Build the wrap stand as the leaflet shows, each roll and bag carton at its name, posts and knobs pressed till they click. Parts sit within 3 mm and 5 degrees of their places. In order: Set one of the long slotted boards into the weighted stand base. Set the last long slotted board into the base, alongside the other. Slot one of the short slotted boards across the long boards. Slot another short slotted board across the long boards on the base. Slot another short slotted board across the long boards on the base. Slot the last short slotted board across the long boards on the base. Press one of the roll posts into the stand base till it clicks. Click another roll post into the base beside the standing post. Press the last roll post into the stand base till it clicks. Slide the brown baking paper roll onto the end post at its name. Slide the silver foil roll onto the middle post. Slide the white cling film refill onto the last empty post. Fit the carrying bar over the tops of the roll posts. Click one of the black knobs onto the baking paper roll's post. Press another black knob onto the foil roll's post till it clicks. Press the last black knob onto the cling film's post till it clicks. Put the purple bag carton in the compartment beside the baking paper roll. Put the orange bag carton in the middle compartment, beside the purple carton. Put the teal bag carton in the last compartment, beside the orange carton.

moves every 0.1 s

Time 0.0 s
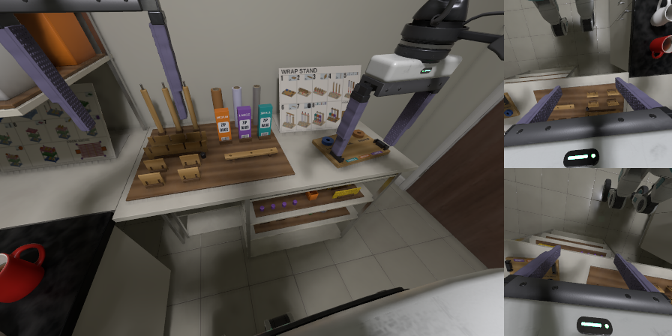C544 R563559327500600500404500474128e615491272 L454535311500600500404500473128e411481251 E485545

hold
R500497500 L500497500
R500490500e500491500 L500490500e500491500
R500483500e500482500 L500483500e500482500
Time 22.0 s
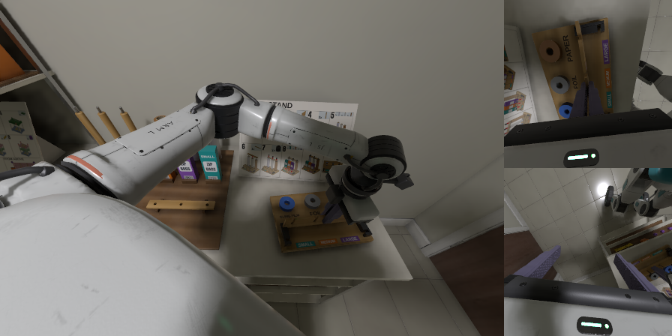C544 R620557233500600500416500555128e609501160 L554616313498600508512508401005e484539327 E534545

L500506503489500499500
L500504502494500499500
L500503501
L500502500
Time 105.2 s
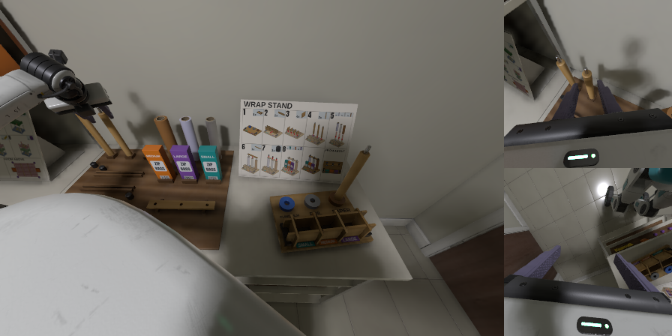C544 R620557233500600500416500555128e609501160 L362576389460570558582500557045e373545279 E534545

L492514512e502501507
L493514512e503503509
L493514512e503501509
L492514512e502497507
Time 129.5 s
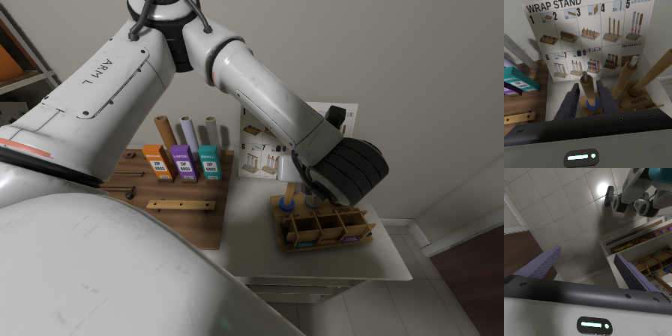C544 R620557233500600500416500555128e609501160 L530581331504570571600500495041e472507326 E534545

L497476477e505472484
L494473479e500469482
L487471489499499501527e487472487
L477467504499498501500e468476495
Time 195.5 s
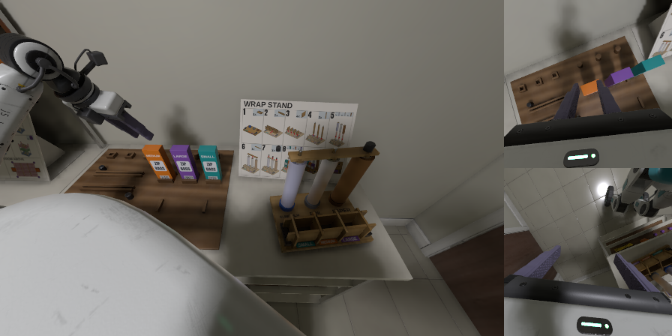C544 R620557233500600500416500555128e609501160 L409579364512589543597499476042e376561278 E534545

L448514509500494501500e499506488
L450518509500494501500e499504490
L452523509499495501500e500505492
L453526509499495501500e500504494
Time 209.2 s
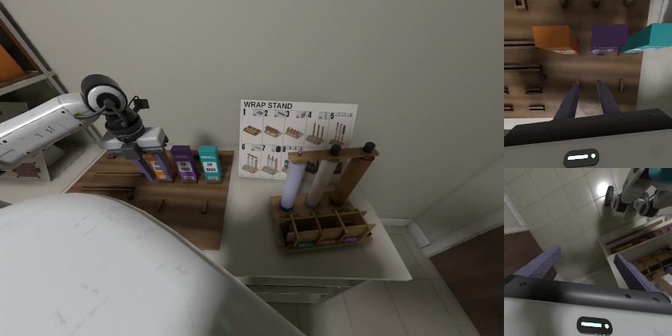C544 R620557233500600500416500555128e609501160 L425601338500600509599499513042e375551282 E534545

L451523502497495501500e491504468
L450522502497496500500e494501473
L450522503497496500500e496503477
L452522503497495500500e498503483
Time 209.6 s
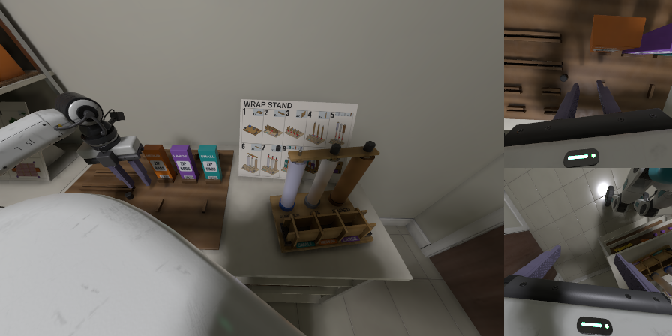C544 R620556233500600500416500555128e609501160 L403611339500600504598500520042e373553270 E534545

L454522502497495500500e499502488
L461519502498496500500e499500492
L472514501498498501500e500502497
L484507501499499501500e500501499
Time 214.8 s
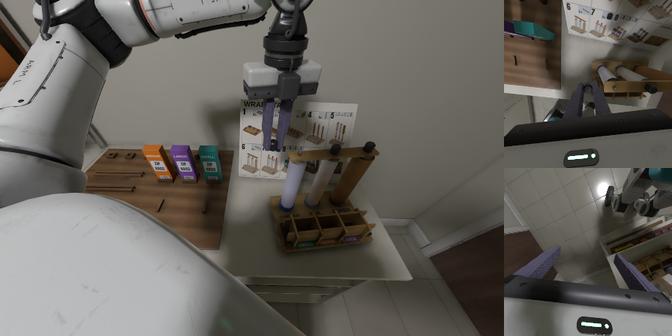C544 R620557233500600500416500555128e609501160 L515562332499600500597501525020e442507330 E534545

L541486497
L531493498
L518504499
L507512500
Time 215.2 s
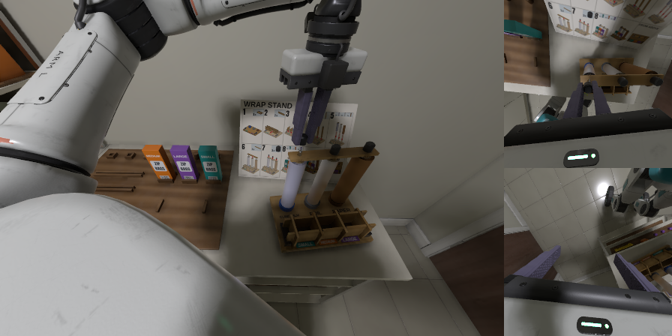C544 R620557233500600500416500555128e609501160 L529559331499600500597501525020e456505329 E534545

L501510500
hold
L500500500
hold
hold
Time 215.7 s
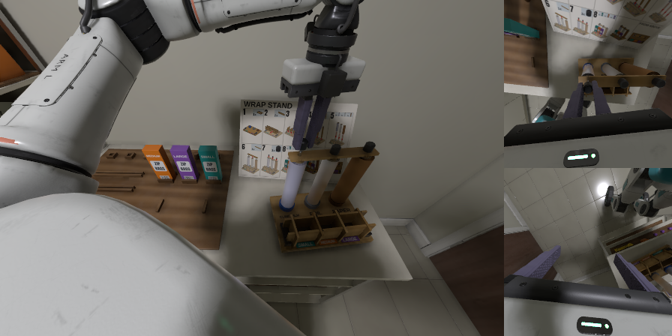C544 R620557233500600500416500555128e609501160 L530562331500600500597500525020e456506330 E534545

L500503500
L500505500
L500507500
L500508500
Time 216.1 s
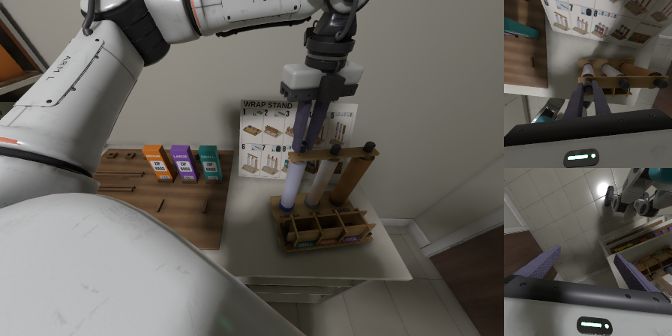C544 R620557233500600500416500555128e609501160 L530564331500600500597500525020e455507330 E534545

L499509500
L500510500
L500511500e498500500
L500511500e498500500
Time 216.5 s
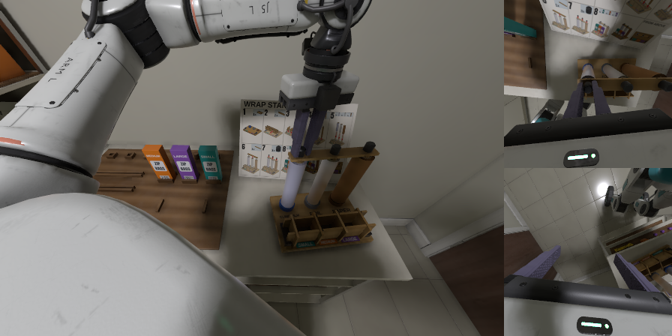C544 R620557233500600500416500555128e609501160 L530568331500600500597500525020e455508331 E534545

L500513500e498505502
L499516500499500500500
L499517500
hold
hold
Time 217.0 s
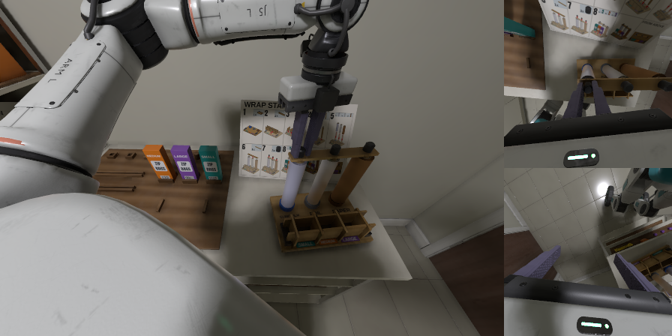C544 R620557233500600500416500555128e610501160 L530568331501600500597499525021e454508331 E534545

L500512500
L500507500
L500503500
L500500500
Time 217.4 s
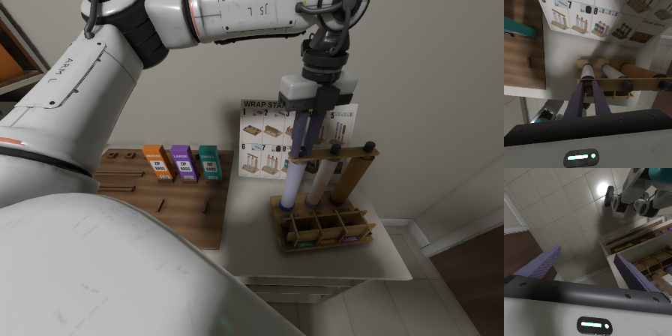C544 R620557233500600500416500555128e609501160 L530568331501600500597499525020e455508331 E534545

L500498500
L500496500
hold
hold
L500496500500500500518
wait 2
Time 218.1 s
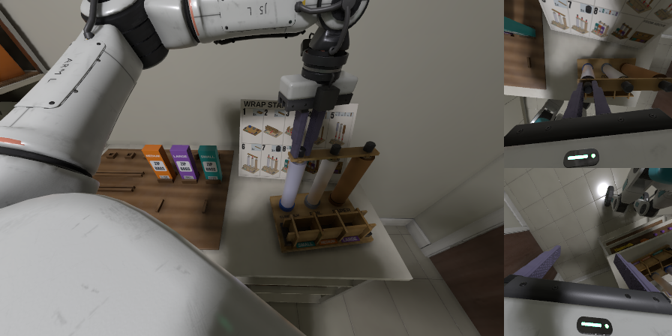C544 R620557233500600500416500555128e609501160 L529568331501600499597500525020e454508331 E534545

hold
hold
L500501500500500501500
L500497500
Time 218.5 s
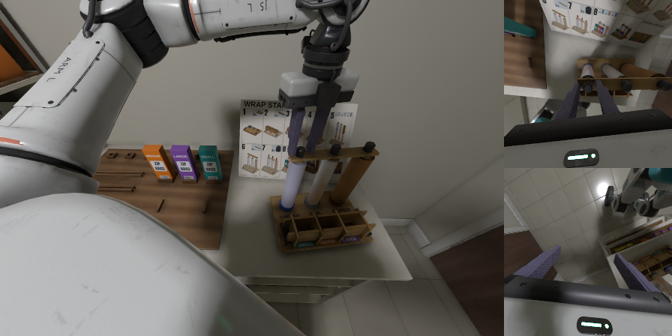C544 R620557233500600500416500555128e609501160 L530567331500600500597500525038e455508330 E534545

L500490499
L496483501500502500500
L491479503500505500500
L483482506501510500513
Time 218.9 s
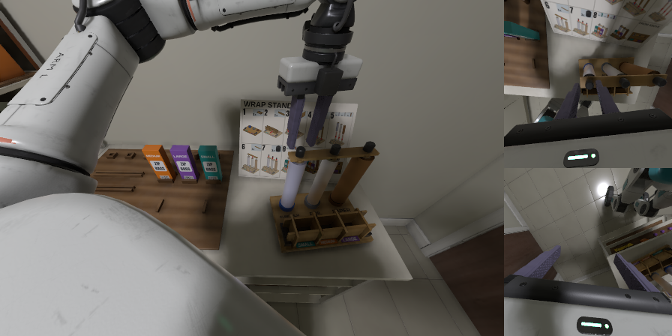C544 R620557233500600500416500555128e609501160 L528560332500600500598500522038e453505330 E534545

L475491509501514500500
L470499512501517500500
L468502513501519500500
L467504512502519500500
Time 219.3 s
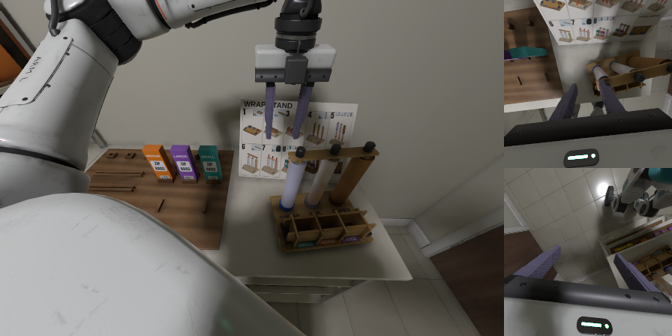C544 R620557233500600500416500555128e609501160 L516558336501600501600499497051e442507330 E534545

L467506512502519500500
L467509512502519501500
L468511512501518501500
L468512512501518500500
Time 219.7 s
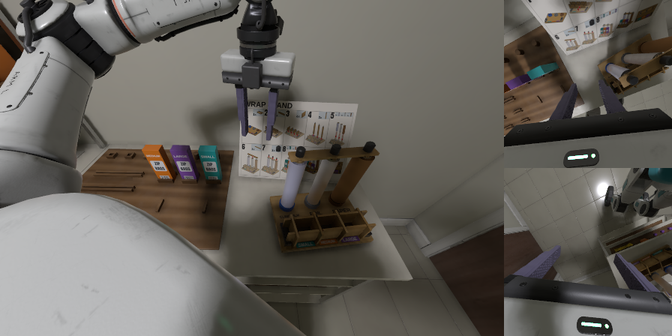C544 R620557233500600500416500555128e609501160 L501562341501600504595500469051e428513330 E534545

L467512512501519499500e467513493
L467512512502519500500e468512491
L468512512502519500500
L469512512501519499500
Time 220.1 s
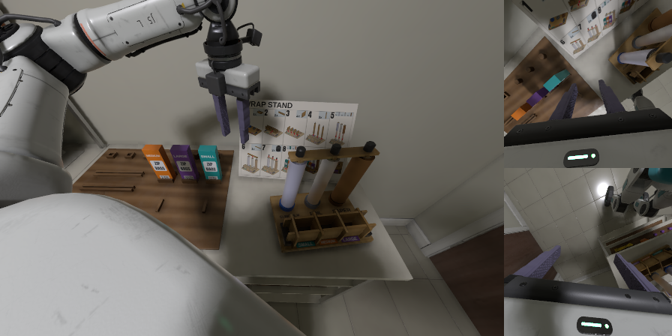C544 R620556233500600500416500555128e609501160 L487567346504600506582500443051e413519326 E534545

L468512512501519499500
L467512512501519500500
L468511512501519500500
L468512512501519499500
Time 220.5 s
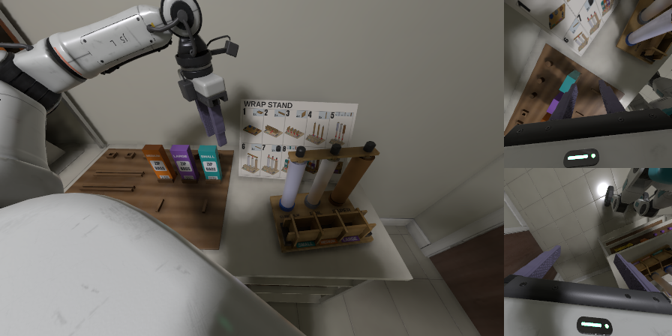C544 R620556233500600500416500555128e609501160 L472572351507600505562500422051e401526320 E534545

L468512512501519499500
L468512512501519499500
L468512512501519499500
L468511511501519499500
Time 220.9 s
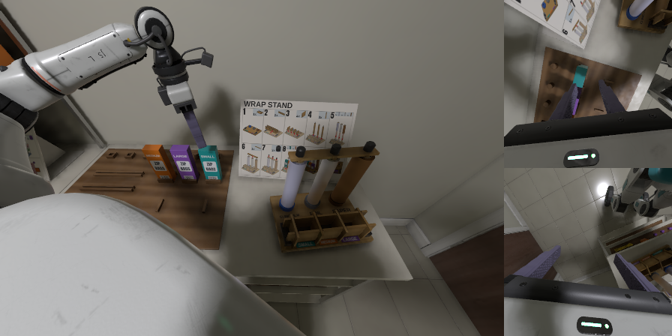C544 R620556233500600500416500555128e609501160 L458578356511599504537500407051e392532312 E534545

L468511511501519499500
L469512511501519499500
L469512511501518499500
L474510509500515499500
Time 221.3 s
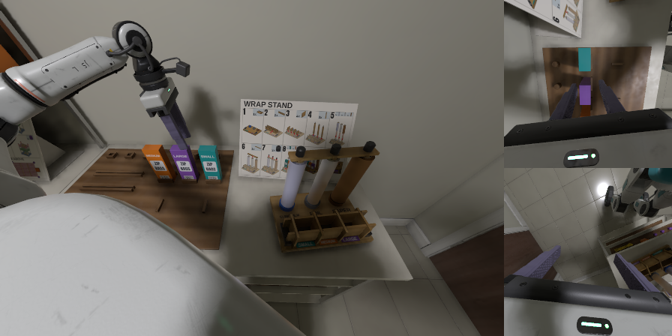C544 R620556233500600500416500555128e609501160 L444583361514599502510501400051e386535306 E534545

L482506506500511499500
L490504504500506500500
hold
hold
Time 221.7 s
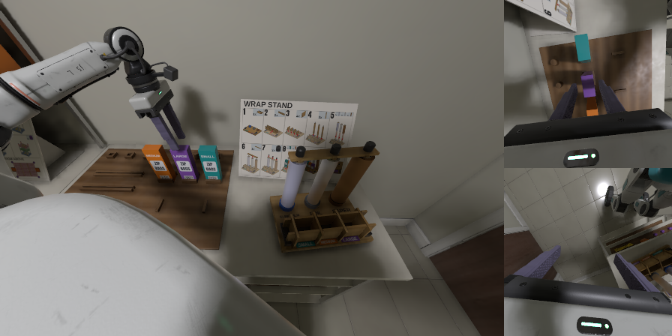C544 R620556233500600500416500555128e609501160 L439585363515599500499500400051e385536305 E534545

hold
hold
L500508500500500500497
L500517501500500500496
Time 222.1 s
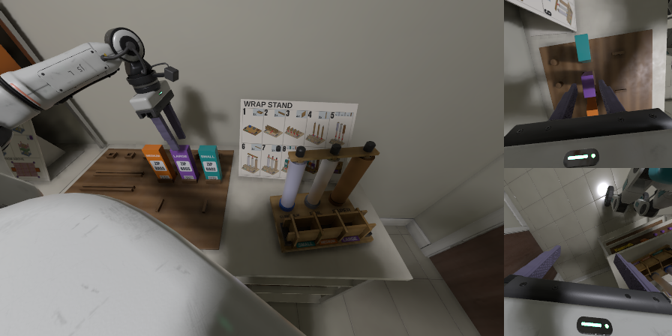C544 R620556233500600500416500555128e609501160 L439586363514599500499500400051e385536304 E534545

L499522500
L500522500
L500520500
L500517500500501500497
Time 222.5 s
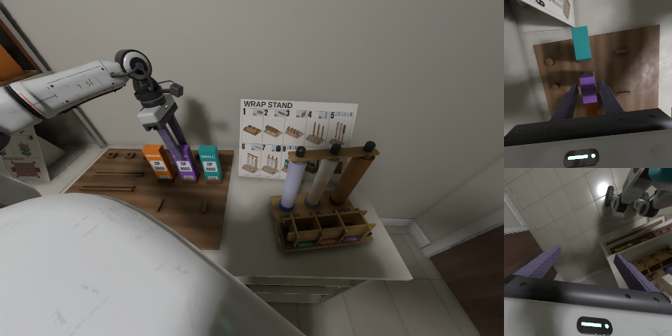C544 R620556233500600500416500555128e609501160 L439595363514599500499500400047e384537303 E534545

L500510500
L500504500501500500497
hold
L500500500500500500497
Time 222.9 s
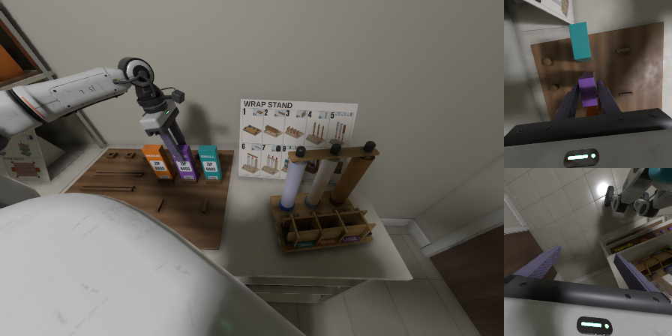C544 R620556233500600500416500555128e609501160 L439598363514599501499501400041e384537303 E534545

hold
L500500500500500500497
hold
L500500500500500500497
